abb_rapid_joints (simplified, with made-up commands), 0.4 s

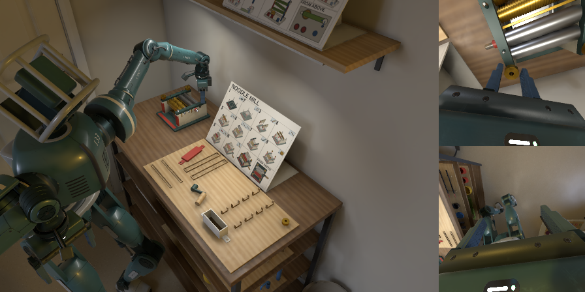R joints 129 70 -90 129 -55 109 -100, 281 -266 1114, -1 0 -100, -26 -97 0, 110. L joints 15 115 -73 62 -35 63 144, 138 763 915, 0 -1 -100, -46 89 -1, 35. Torso joints 360. Base. Camera 785 -533 1854, -30 69 -65, 92 39 0
T_ROB_R: MoveAbsJ [128.8,69.7,-90.0,128.6,-55.1,108.9,-100.1], v10, fine, tool0;
T_ROB_R: g_MoveTo 110.0;
T_ROB_L: MoveAbsJ [15.0,115.5,-72.7,61.8,-34.8,62.7,144.3], v10, fine, tool0;
T_ROB_L: g_MoveTo 35.0;
Set_torso [360.2];
Set_base [0.0,0.0,0.0];

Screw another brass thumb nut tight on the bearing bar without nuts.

T_ROB_R: MoveAbsJ [128.8,69.7,-90.0,128.7,-55.1,108.9,-100.1], v10, fine, tool0;
T_ROB_L: MoveAbsJ [20.4,115.3,-73.9,62.6,-39.5,63.5,116.7], v60, fine, tool0;
T_ROB_L: g_MoveTo 23.0;
